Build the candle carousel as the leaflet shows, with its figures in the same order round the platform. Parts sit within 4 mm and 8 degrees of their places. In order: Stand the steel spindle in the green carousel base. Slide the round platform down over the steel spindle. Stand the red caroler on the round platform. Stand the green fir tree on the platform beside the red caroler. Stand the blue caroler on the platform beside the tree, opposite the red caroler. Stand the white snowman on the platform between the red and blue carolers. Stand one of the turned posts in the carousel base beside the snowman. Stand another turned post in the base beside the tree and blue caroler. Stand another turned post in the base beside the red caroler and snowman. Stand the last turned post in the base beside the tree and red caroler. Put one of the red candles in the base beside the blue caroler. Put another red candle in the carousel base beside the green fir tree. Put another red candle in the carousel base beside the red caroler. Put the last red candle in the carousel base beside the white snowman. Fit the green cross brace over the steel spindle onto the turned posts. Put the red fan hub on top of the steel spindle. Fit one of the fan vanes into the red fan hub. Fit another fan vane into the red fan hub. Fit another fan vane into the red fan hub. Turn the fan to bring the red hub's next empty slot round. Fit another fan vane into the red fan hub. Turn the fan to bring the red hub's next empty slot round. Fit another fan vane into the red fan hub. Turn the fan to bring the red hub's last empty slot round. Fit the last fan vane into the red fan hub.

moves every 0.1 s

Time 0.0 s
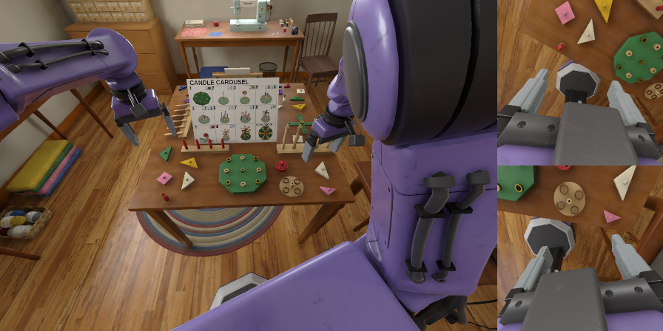C552 R560603340500600500592500538094e530506273 L436589345500600500593500538094e435521262

R500500500500500500460
R501500503500500500460
R502501508500500500460
R505502519500501500476
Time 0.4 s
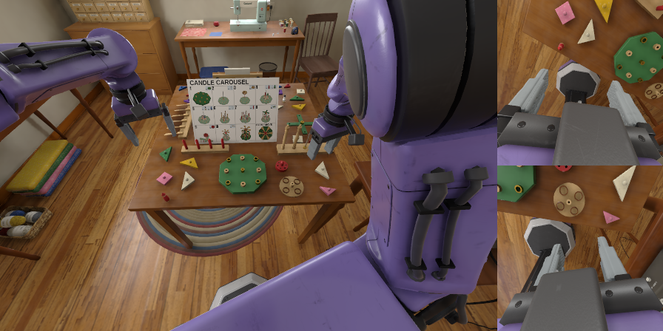C552 R560604341500600500592500538040e530506274 L436589345500600500593500538094e435521262

R508504532500502500500
R511505545
R513507556500503500500
R515508562e516520552
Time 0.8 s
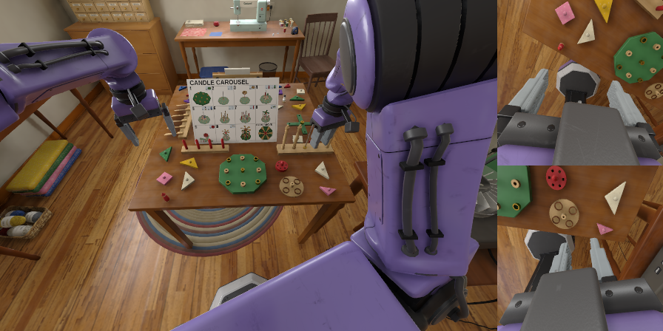C552 R563605352500600499593501536032e534509285 L436589345500600500593500538094e435521262

R516508565501503500500
R516508566501503500500
R516508567501503500500
R516508566501503499500
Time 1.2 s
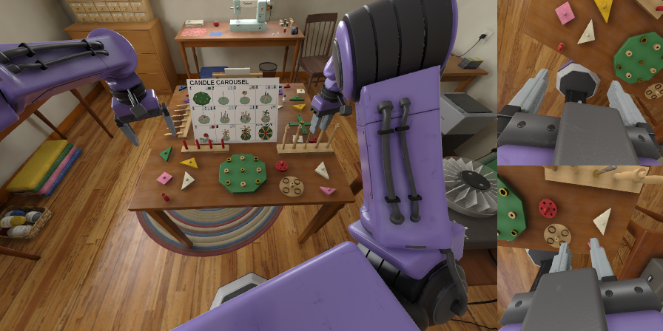C552 R568607373499600499594501533032e541517302 L436590345500600500593500538094e435521262

R516508565501503499500
R515507560501503499500
R513506552
R510505541502502500500
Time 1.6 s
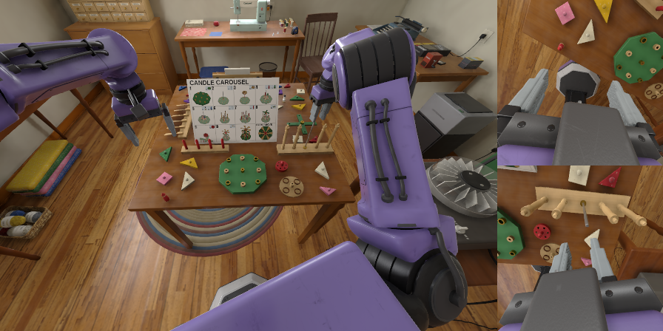C552 R572610392500600499595500530032e549529315 L436590345500600500593500538094e435521262

R507503529
R504502518
hold
hold
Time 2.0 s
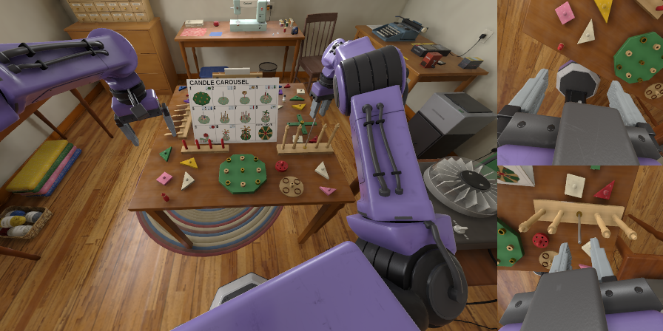C552 R574611399500600500596500529032e553536320 L436590345500600500593500538094e435521262

hold
hold
R500501500
R499506500
R499514500
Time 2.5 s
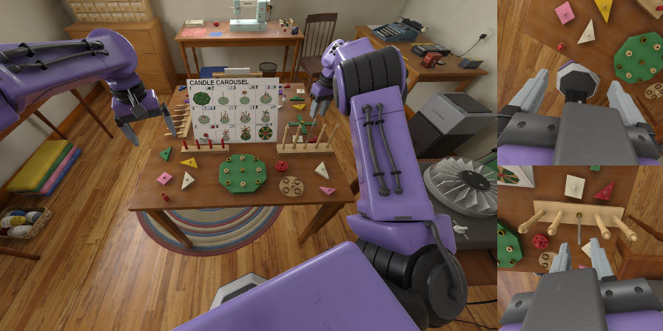C552 R574612399500600501596500529032e553536320 L436590345500600500593500538094e435521262

R499526500e495512506
R499534500
R499533500
R500527500
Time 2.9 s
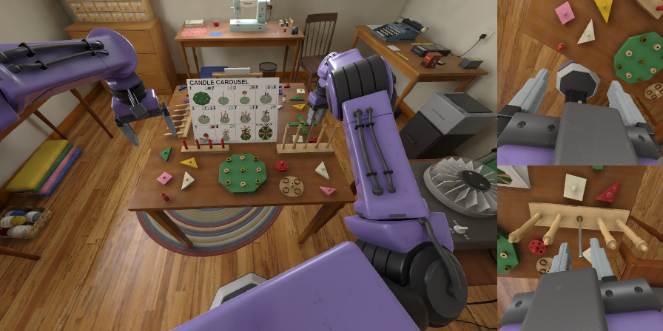C552 R574620399500600500596500529032e552540322 L436589345500600500593500538094e435521262

R500516500
hold
hold
hold
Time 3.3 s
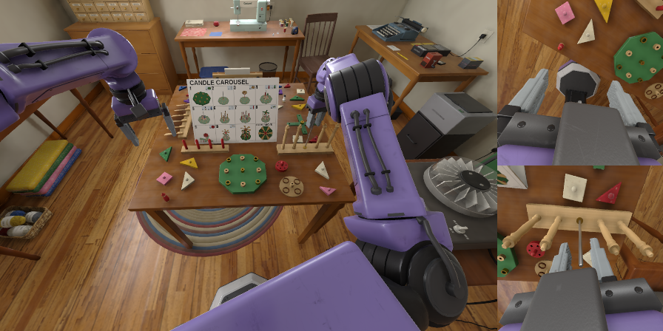C552 R574624400500600500596500529032e552542323 L436589345500600500593500538094e435521262

R500500499499500500468
hold
hold
R500500500
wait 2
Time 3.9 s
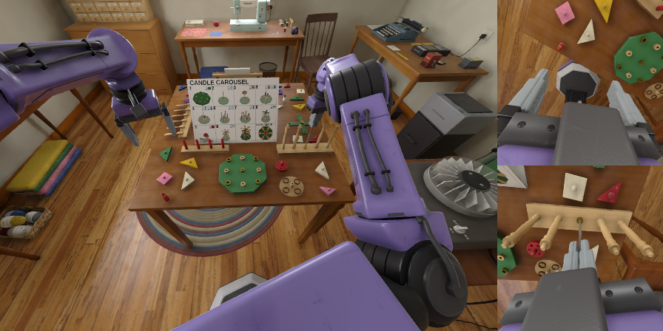C552 R574624400500600500596500529005e552542323 L436589345500600500593500538094e435521262

hold
R500495500
R499488499
R497477497
R493470492501499500500
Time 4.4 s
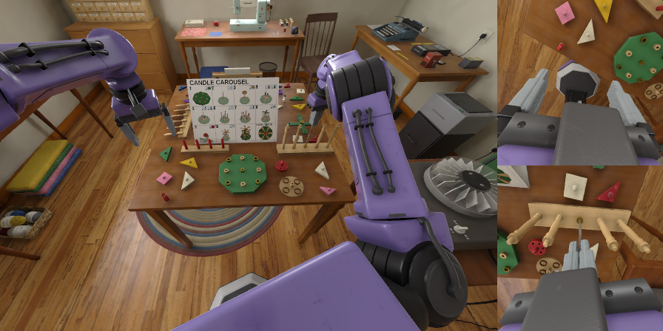C552 R574621399500600500596500529005e552541322 L436590345500600500593500538094e435521262

R484469481500498500500
R473474470500497500500
R461483462499496500500e465464469
R451490459499495500500e460468466
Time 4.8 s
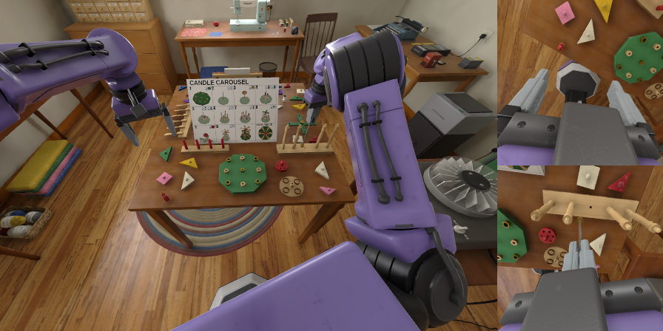C552 R565613391500600500595500533005e546530316 L436589345500600500593500538094e435521262

R444495460499495500500e459475466
R439497463499496500500e461480467
R436498467499496500500e463486468
R435498471e470488471
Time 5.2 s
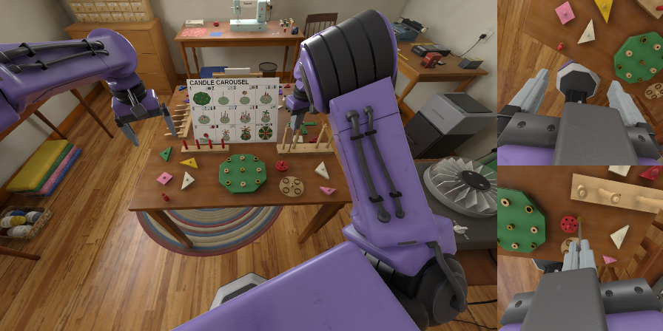C552 R546612380500600500593500537005e533523305 L436590345500600500593500538094e435521262

R433498473499497500500e481487474
R432498475500497500500e492486478
R432498476500497501500e499486482
R432499477500497501500e499489486
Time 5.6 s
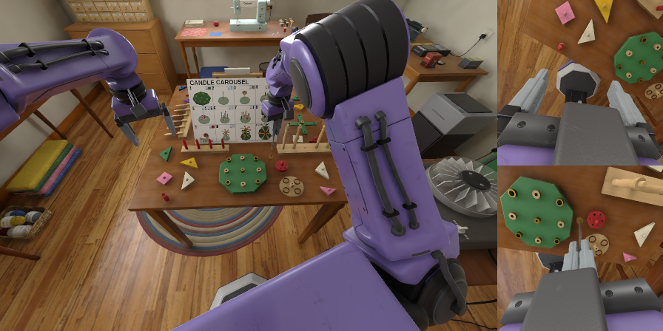C552 R526611372501600500592499540005e529519298 L436589345500600500593500538094e435521262

R433499478500497501500e500493490
R434501479500497501500e500496495
R441502481500497501500e499499498
R450504484500497500500e499501501
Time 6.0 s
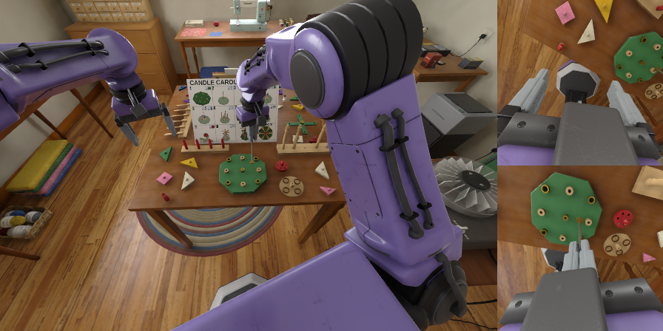C552 R508611367500600500591500542005e528517295 L436589345500600500593500538094e435521262

R464506488500497500500
R477507492
R487506495500498501500
R494503498
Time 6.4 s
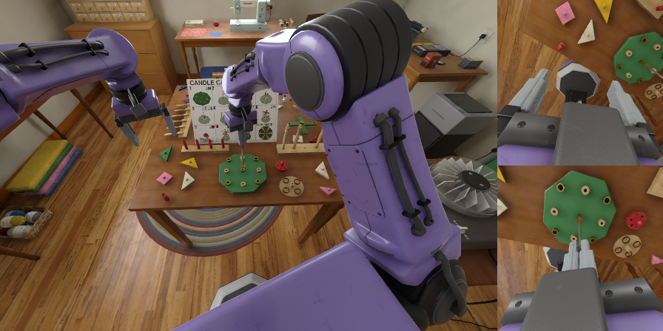C552 R498614363500600500589500545005e527518296 L436590345500600500593500538094e435521262

R498501499
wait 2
R500501500
R500502500
R500504499
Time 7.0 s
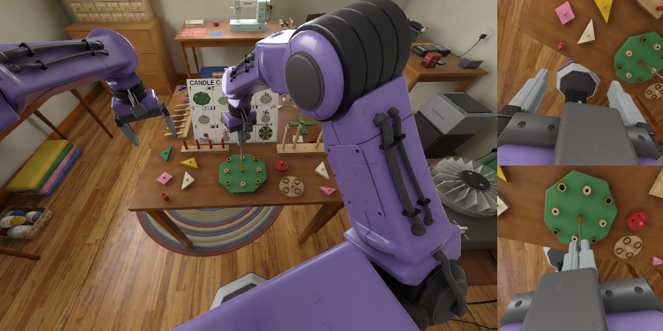C552 R498614363500600500589500545005e527518296 L436590345500600500593500538094e435521262

R500505499
R500506499
R500507500
R500507500
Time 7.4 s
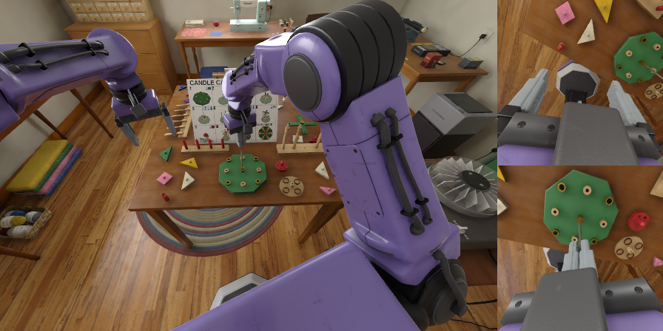C552 R498616363500600500589500545005e527519296 L436590345500600500593500538094e435521262

R500507500
R500507500
R500506500
R500506500
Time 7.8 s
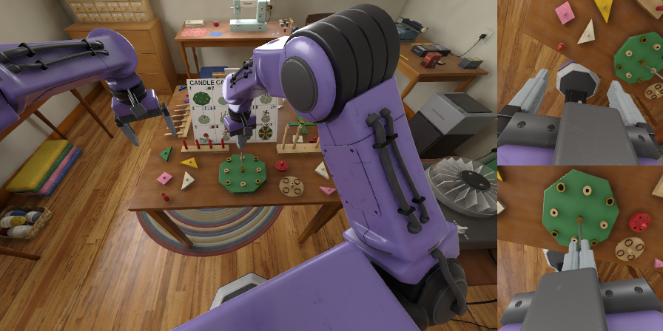C552 R498618363500600500589500545005e526520297 L436590345500600500593500538094e435521262

R500506500500500500500
R500505500
hold
hold
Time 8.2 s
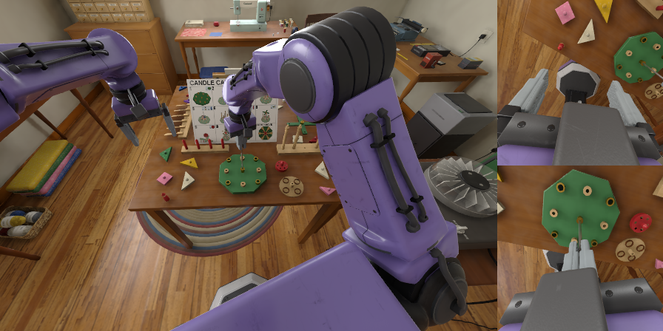C552 R498619364500600500589500545005e526520298 L436589345500600500593500538094e435521262

R500500500
hold
hold
hold
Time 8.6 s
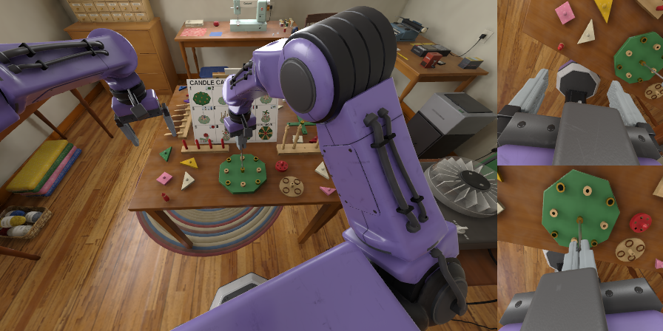C552 R498619363500600500589500545005e526520297 L436590345500600500593500538094e435521262

hold
hold
R500500500500500500515
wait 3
R500497500
